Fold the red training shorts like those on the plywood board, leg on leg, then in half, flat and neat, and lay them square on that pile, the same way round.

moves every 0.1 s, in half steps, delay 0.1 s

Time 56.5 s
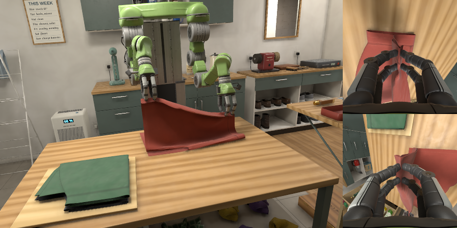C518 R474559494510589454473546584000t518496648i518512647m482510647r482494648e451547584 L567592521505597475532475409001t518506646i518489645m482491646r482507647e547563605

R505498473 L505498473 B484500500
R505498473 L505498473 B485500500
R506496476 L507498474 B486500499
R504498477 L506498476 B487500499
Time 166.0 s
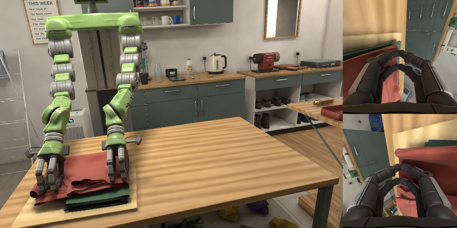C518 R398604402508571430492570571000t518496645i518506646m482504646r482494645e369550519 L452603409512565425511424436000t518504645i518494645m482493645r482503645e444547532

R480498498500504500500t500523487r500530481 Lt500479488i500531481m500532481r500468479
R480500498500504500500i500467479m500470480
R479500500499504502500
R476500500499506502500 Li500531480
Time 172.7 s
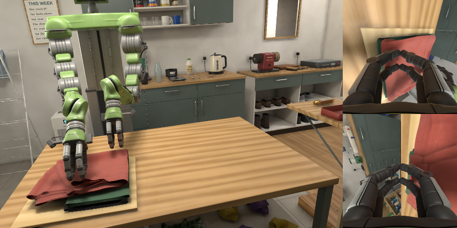C518 R421595402517564425485577562000t518494646i518507646m482505646r482492646e378547520 L441596456509584446514445417000t518508645i518494645m482492645r482506645e441569562

R500522503498498499500 L499522504502500501500m500502500
R500524503t500511495i500486493m500486493r500514493 L499522504r500497500
R499522502t500520489i500474484m500475484r500525485 L500520506i500503499
R499522502497500500500t500524486i500468479m500469479r500531480 L499522504t500495498i500507497m500507497r500493497
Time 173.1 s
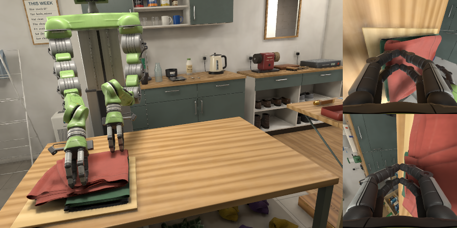C518 R422601402518563425485577562000t518495645i518506646m482505646r482493646e378546519 L441600456508584447514446417000t518507646i518494646m482492645r482506645e441571563

R500518503t500523487 L500518503t500486493i500519490m500519490r500481490
R500508503500498500500t500523487r500530481 Lt500479488i500530481m500530482r500471481
Lt500478488i500530481m500529482r500470481
Ri500468479 L500502500503500500500
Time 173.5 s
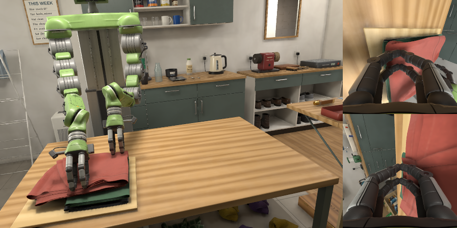C518 R422603402519563424485578561000t518496645i518506646m482503645r482494645e378545517 L441603457508584447514446417000t518506645i518496645m482495644r482505645e441572564

R499494504 Lm500528482
R498474506t500523486i500467479 L500500500500500500500i500530481m500529482r500470481
R496458507503502500500t500524486
R496452507
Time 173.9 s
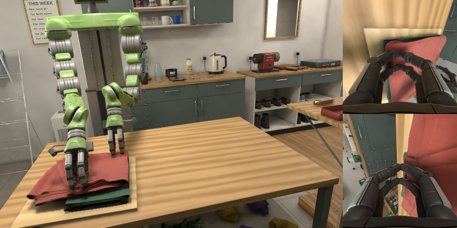C518 R421600402519563425484577561000t518497645i518506646m482504645r482494645e378546518 L441603457508585448514447416000t518505645i518496645m482495644r482505645e441571564

R495456509503502500500t500523487
R494468510504502501500
R491476513504502501500
R487484521506502502500t500523486
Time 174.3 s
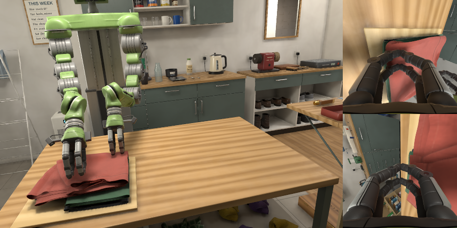C518 R420592404517565426485576564000t518497646i518507646m482504645r482494645e377547520 L441603457508585448514447416000t518505645i518496645m482495645r482505645e441571564

R478488534510504504500t500519488i500469481m500473483r500527484
R469490547511504502500t500512492i500478488m500482490r500518490
R463492560511504502500t500505496i500488494m500492496r500508496
R458494569511504502500t500500498i500496498m500499499r500501499
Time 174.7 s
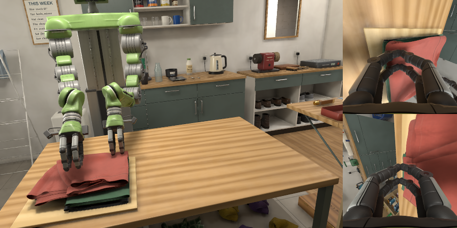C518 R414590414514571431486570570000t518496646i518507646m482504645r482493645e373553527 L441603457508585448514447416000t518505645i518496645m482495644r482505645e441571564

R455494572511504502500t500500499m500499499r500501499
R457494574511504502500m500499499r500501499
R459496571511504502500
R464498565513504503500i500497499
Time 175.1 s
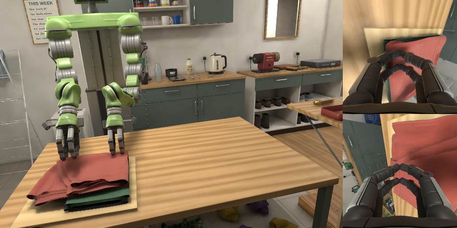C518 R406589427512576436487565575000t518494646i518507646m482506645r482492645e369559535 L441603457508585448514447416000t518505645i518496645m482495645r482505645e441571564

R470500559513504503500
R475504553510502504500r500502499
R476512548509500502500
R479518545509500502500m500497499r500503499
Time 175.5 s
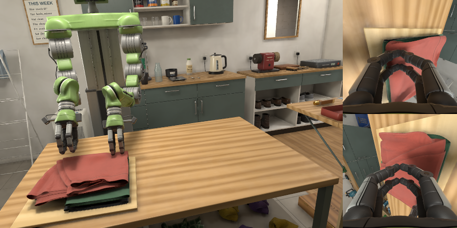C518 R399590440509581442487559580000t518494646i518507646m482506645r482492645e365563543 L441603457508585448514447416000t518505645i518496645m482495645r482505645e441571564

R484520539509500502500
R489524530507500501500
R493524520507500501500
R497524513
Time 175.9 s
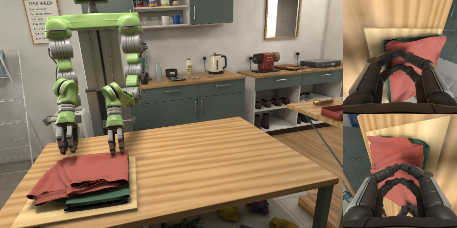C518 R396595447509584447486554583000t518494646i518507646m482505645r482492645e363566548 L441603457508585448514447416000t518505645i518496645m482495645r482505645e441571564

R499522507
R499524504
R500526503
R500528503
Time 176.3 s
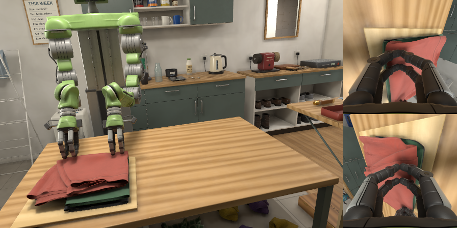C518 R396600448509585448486553584000t518494646i518507646m482505645r482492645e362567550 L441603457508585448514447416000t518505645i518496645m482495645r482505645e441571564

R500522503t500504499i500496498m500496499r500504499
Rt500512495i500485493m500486494r500514494
Rt500520490i500473484m500475485r500525486
Rt500524486i500467479m500470480r500531481
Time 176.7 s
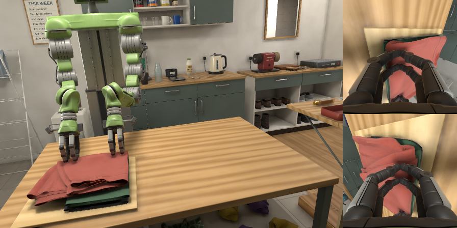C518 R396604449508585448486553584000t518496645i518507646m482504645r482493645e362569551 L441603457508585448514447416000t518505645i518496645m482495645r482505645e441571564

Rm500470480
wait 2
Rt500523487i500467479
Ri500466479
hold
R499498502i500466479m500470481r500529482 Lm500528482r500470481
R499484502t500506498i500482492m500486494r500514495 L502486501t500495498i500514494m500513495r500486494
R499468502t500468508i500526507m500529508r500472508 L502468501t500531508i500471508m500471508r500529508
